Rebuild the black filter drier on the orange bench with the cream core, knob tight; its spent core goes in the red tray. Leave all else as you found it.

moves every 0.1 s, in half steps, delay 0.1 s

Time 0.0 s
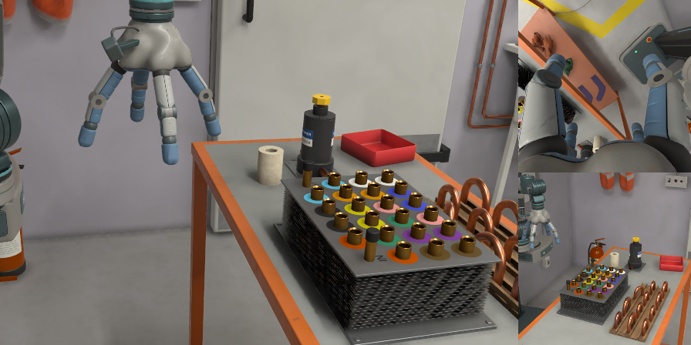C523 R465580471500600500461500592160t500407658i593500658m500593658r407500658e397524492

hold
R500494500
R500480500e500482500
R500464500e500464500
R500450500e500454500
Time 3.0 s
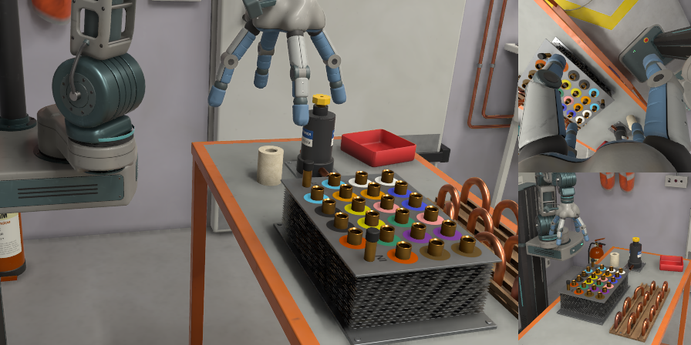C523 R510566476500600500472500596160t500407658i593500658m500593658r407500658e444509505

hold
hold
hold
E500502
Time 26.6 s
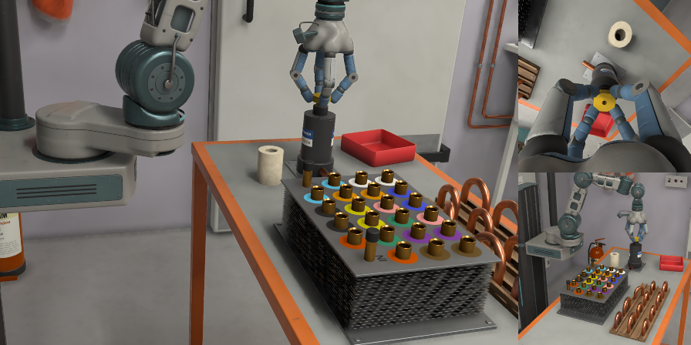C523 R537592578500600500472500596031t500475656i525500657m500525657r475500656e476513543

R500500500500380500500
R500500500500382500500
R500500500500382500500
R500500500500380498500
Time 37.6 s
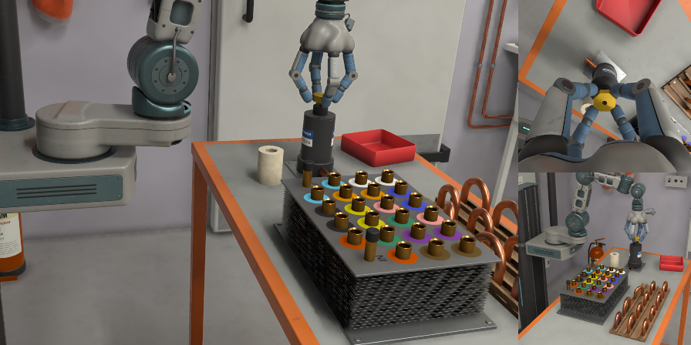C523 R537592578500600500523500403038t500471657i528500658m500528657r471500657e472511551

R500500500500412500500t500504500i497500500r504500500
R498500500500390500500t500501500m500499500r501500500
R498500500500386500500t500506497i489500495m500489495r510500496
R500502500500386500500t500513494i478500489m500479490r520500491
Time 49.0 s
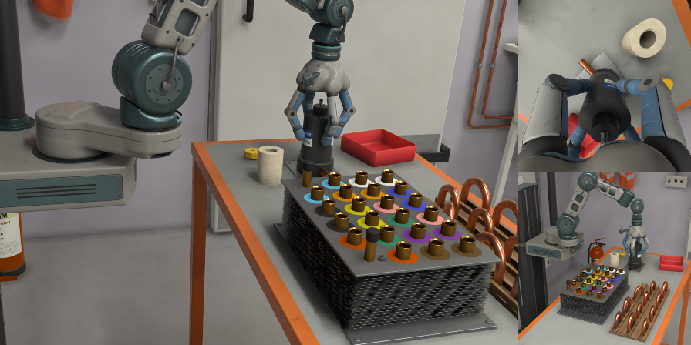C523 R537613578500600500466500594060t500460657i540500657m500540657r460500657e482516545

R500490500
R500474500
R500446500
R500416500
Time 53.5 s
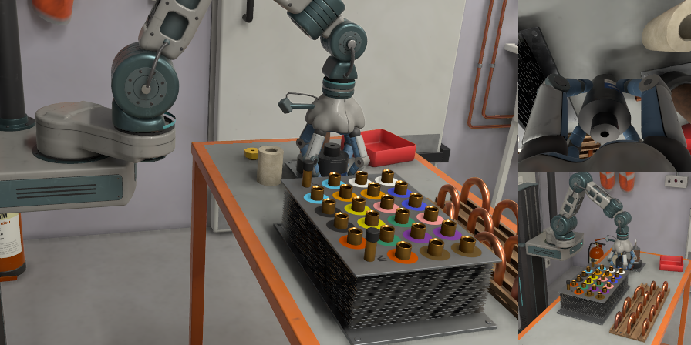C523 R541621542500600500566500575063t500459657i541500658m500541657r459500657e482516530

Rt500490500i510500500m500509500r491500500
Rt500492501
Ri505500500m500505500r495500500
Rt500499500
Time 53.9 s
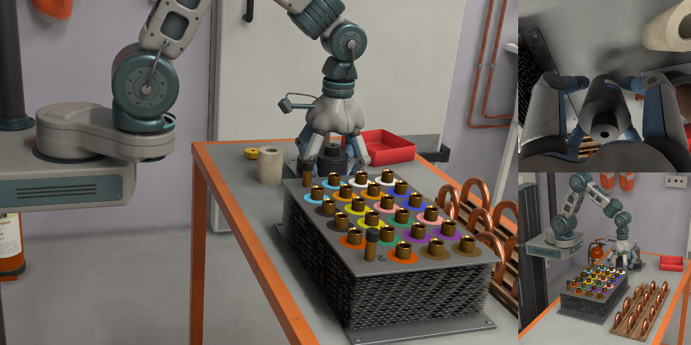C523 R540622542500600500566500575078t500451657i548500658m500548657r452500657e482516530

R500494500
R500482500
R500464502
R500448502
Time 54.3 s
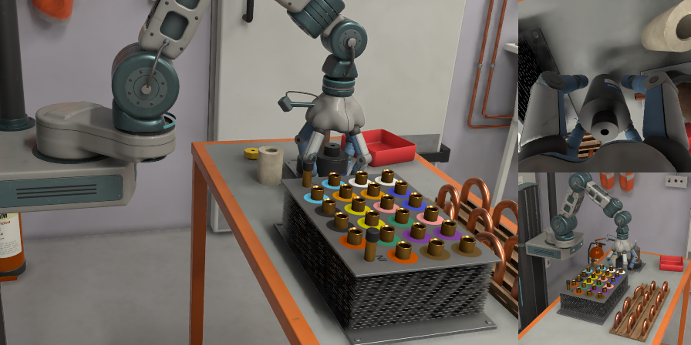C523 R540619542500600500566500575080t500450657i550500658m500550657r450500657e480515530

R500438500
R500436500
R500438508
R498436520
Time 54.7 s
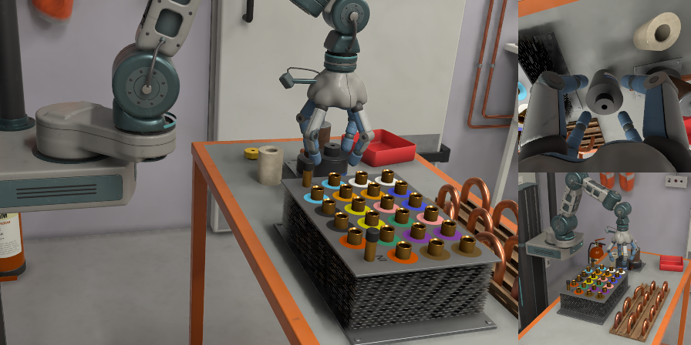C523 R540608542501600500566499575081t500450657i550500658m500550657r450500657e476513529

R496436540
R494440562
R494448580e500500526
R494456590e506502530
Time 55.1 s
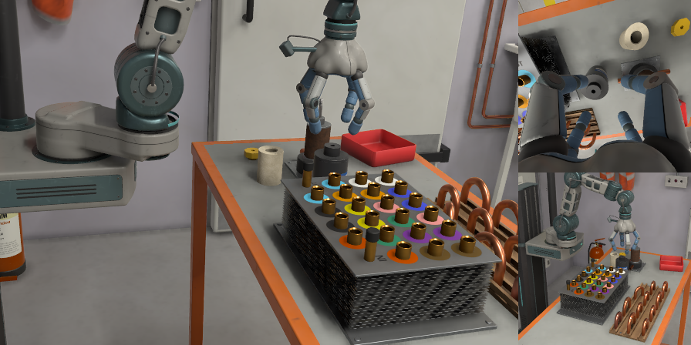C523 R539595550501600500566499575081t500450657i550500658m500550657r450500657e472511532

R494466588
R494476586
R494490574
R496502560
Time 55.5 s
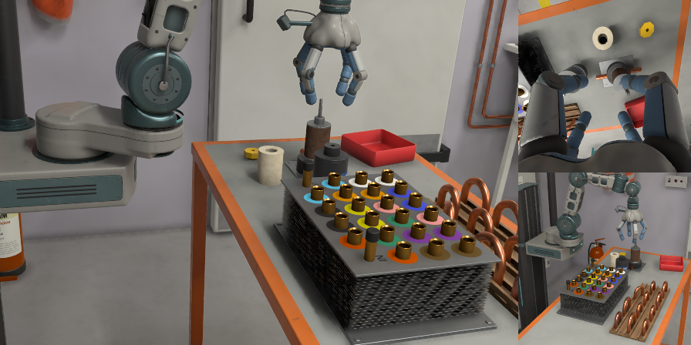C523 R538587569500600500566500575081t500450657i550500658m500550657r450500657e473512539

R498510540
R498514522
R498512508
R500506502
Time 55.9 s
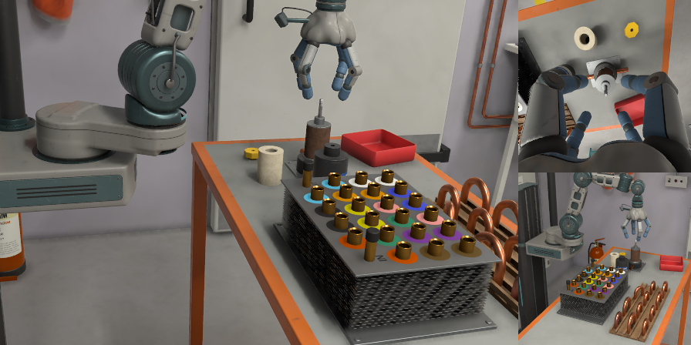C523 R538588578500600500566500575081t500450657i550500658m500550657r450500657e475512543

hold
hold
hold
R500526498t500511500i488500500m500488500r512500500
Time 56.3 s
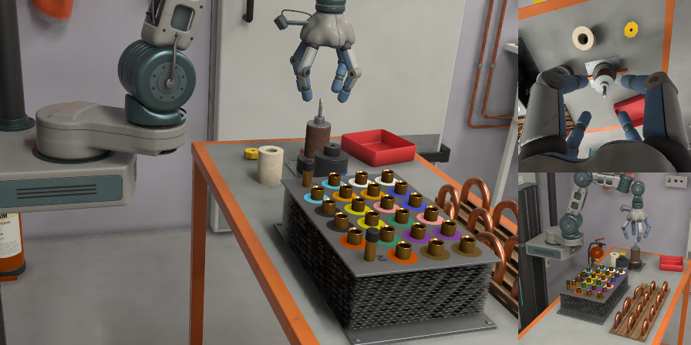C523 R538589578500600500566500575081t500450657i550500658m500550657r450500657e475512544

R500550500
R500556500t500511500i488500500m500488500r512500500
R500548498t500511500i487500500m500488500r512500500
R498536498t500511500i487500500m500488500r512500500
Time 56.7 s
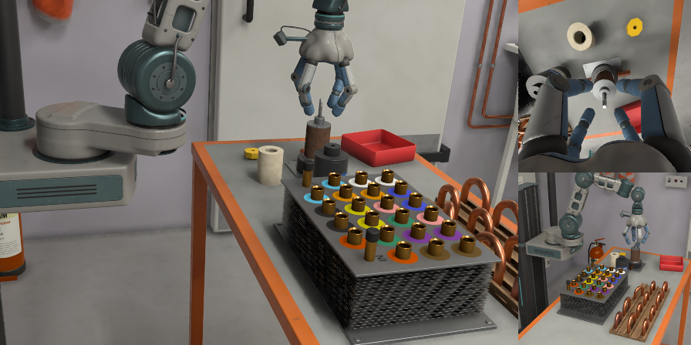C523 R538598578500600500566500575058t500461657i538500658m500538657r462500657e477513544

R500524500t500511500i487500500m500488500r512500500
R500512500t500501500i497500499m500498499r502500499
R500504500t500504499i493500498m500493498r507500498
Rt500504500i497500500m500496500r504500500
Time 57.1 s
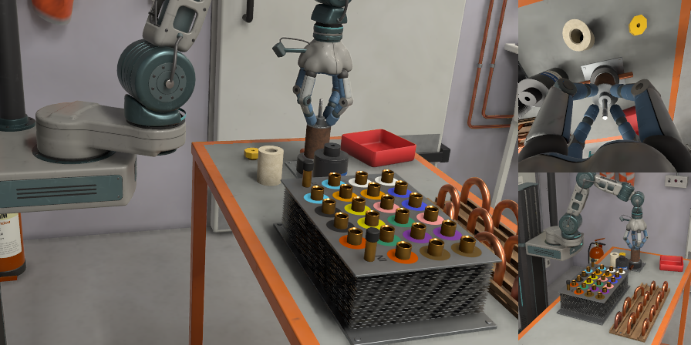C523 R538603578500600500566500575038t500471657i527500657m500528657r472500657e478513545

Rt500504501m500497501r503500501
Rt500503501m500498501r502500501
Rt500502499i496500499m500497499r503500499
Rt500503500i497500500m500498500r502500500
Rt500505500i495500500m500495500r505500500
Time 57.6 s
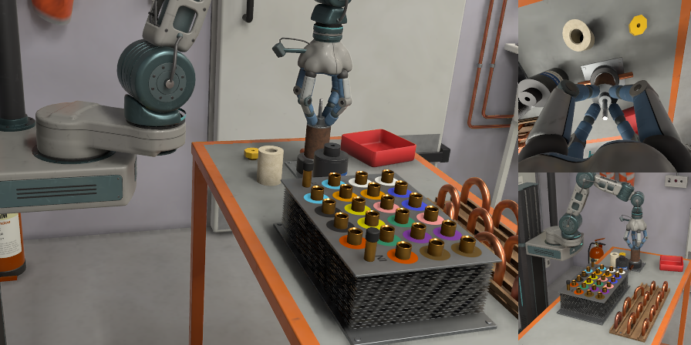C523 R537603578500600500566500575028t500476657i522500657m500523657r477500657e478513545

hold
Rt500505500i495500500m500496500r504500500
Rt500505500i501500500m500495500r505500500
Rt500505500i501500500m500499500r499500500
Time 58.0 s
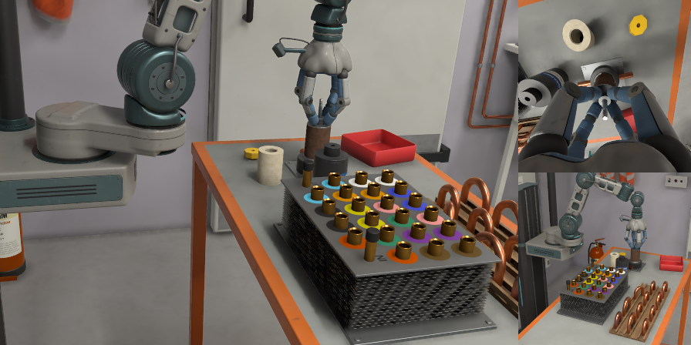C523 R537603578500600500566500575020t500481658i519500658m500520657r480500658e478513545

Rt500502499i495500498m500496498r504500498
Rt500506496i487500494m500489494r511500494
Rt500508495i485500493m500486492r514500493
hold
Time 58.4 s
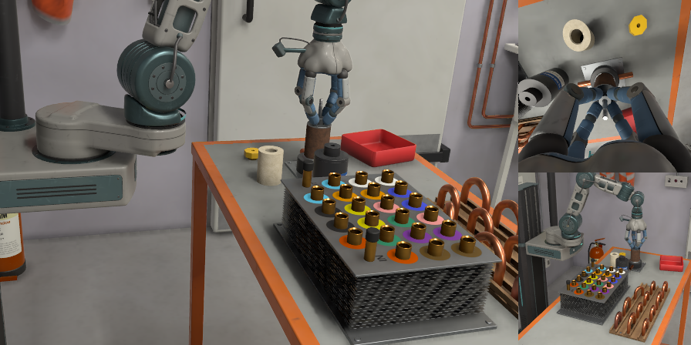C523 R537603578500600500566500575017t500483658i518500657m500519657r481500657e478513545

hold
R500486500m500487494r513500494
R500468500i486500493m500486493
R500448500t500508496r514500493
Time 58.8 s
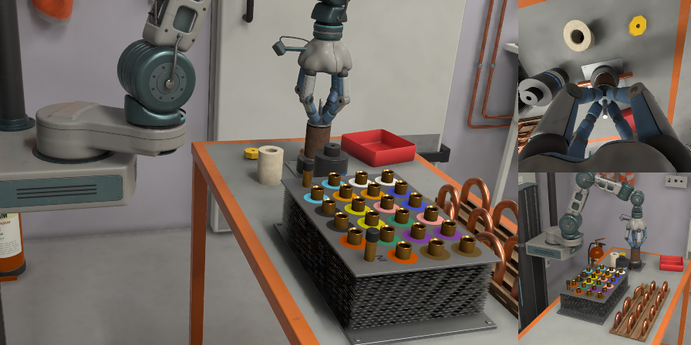C523 R537601578500600500566500575016t500483657i518500657m500518657r482500657e478513545

R500436500
R500436500i485500493m500485493
R500444502t500509495i483500492m499483492r516500492
R492450514500494502500t500510495i482500491m499482491r517500491
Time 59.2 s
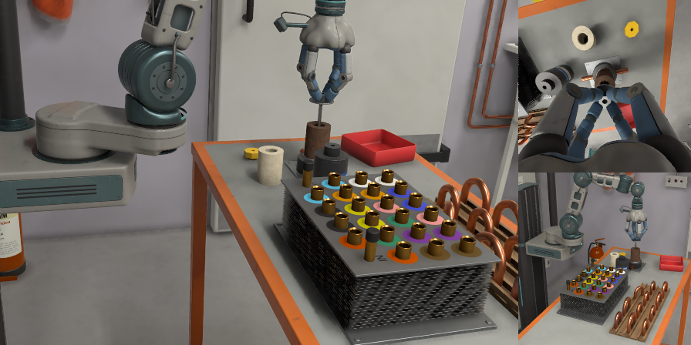C523 R537589578500600500566499575016t500483657i518500657m500518657r482500657e475512544

R484460530500484502500
R474498552498480500500m499482490
R466542570498480500500m499482490
R464572574500480500500
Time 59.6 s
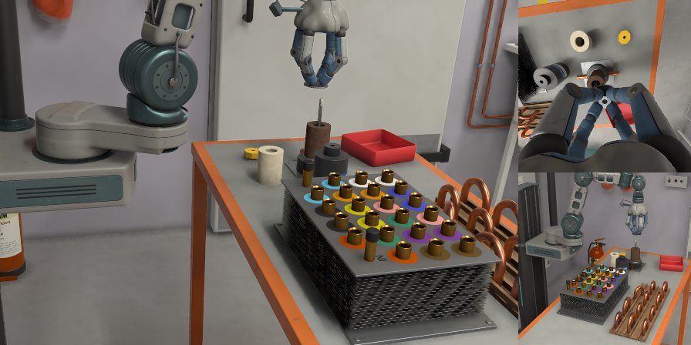C523 R532587588500600500556500583015t500484657i517500657m500518657r482500657e474512548

R466582568502480500500
R470586558502480500500
R474590554500480500500
R476594548500480500500
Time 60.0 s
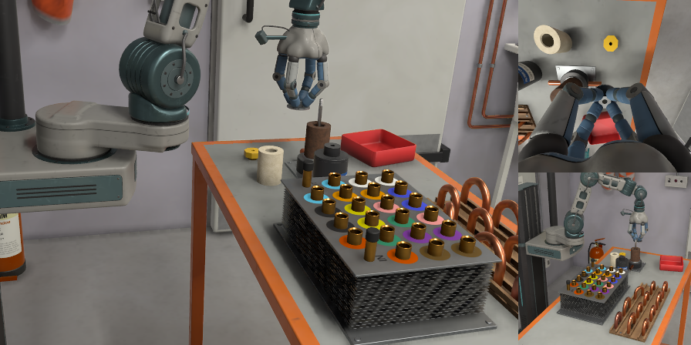C523 R526605601500600500543500590015t500484657i517500657m500518657r482500657e477514556

R480594540500480500500i483501491m499482490r517501491
R484588528502480500500i482501491m499482490r517501491
R490578516502482500500i482501491m499482490r517501491
R496560506i482501491m498482490r517501491
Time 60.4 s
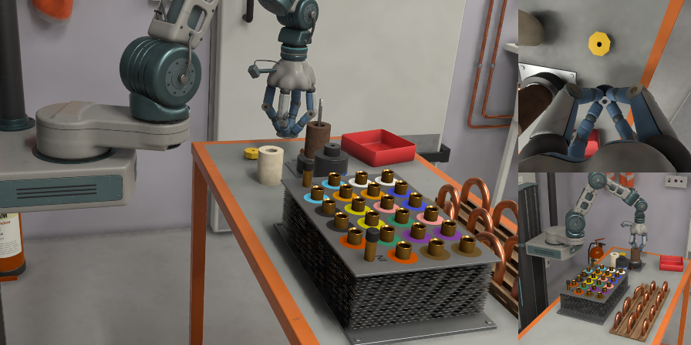C523 R523624608499600500530501595015t500484657i517500657m500518657r482500657e482518565

R500544502500496498500i482501491m498482490r517501491
R500528500i482501490m498482490r517501491e510512504
R500516500i482501490m498482490r517501491
Ri482501490m498482490r517501491
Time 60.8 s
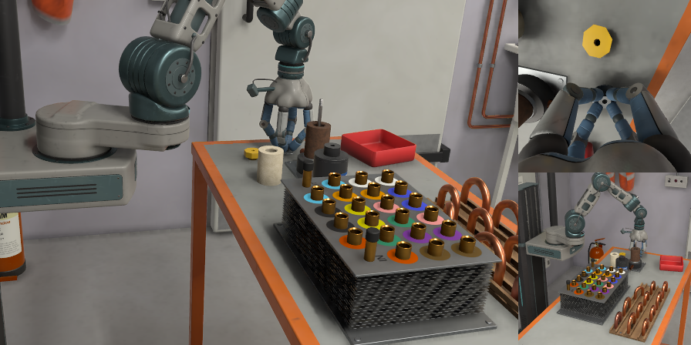C523 R522631608500600499528501596015t500483657i517500657m500518657r482500657e484520567

Ri483501491m498482490r517501491
Ri483501491m498482490r517501491
Ri483501491m498482491r517501491
Ri483501491m498482491r517501491
Rt500505498i491501496m499491496r509501496
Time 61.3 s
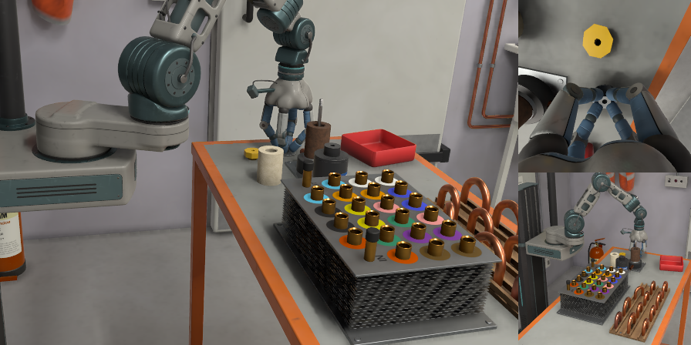C523 R523631608500600500528500596015t500483657i517500657m500518657r482500657e484521567

R500500500500504500500t500499500i501500500m500500499r501500500
Rt500498500i502500500m500502500r498500500
Rt500496500i504500500m500504500r496500500
Rt500492500i509500500m500508500r491500500
Rt500491500i509500500m500509500r491500500
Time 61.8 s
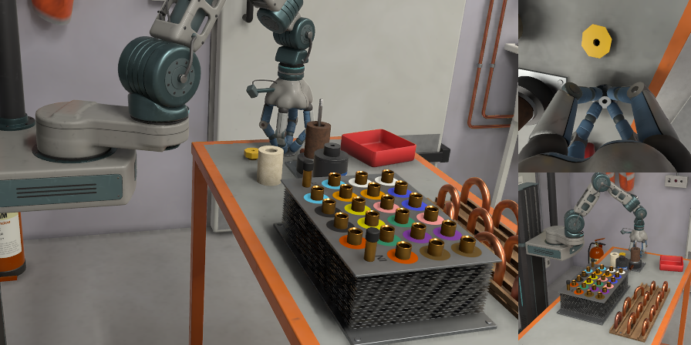C523 R523631608500600500530500595020t500481657i520500658m500520657r480500657e484521567

Rt500494500i506500500m500505500r494500500
R500498500t500494500i505500500m500505500r495500500
R500490500t500485500i515500500m500515500r485500500
R500474498t500476500i524500500m500524500r477500500
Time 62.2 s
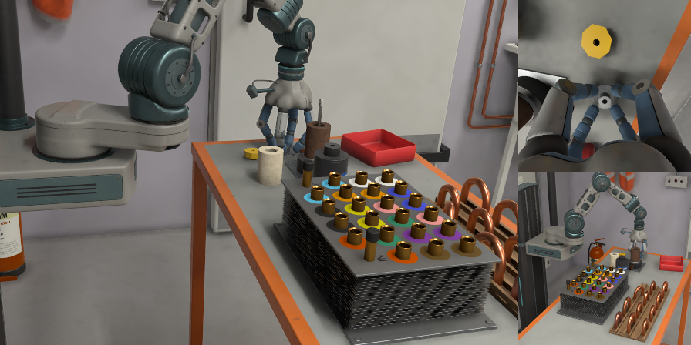C523 R523631608500600500530500595036t500472657i528500658m500528657r472500657e484521567

R504446492i521500500
R508422482t500488500
R516406466
R524402452
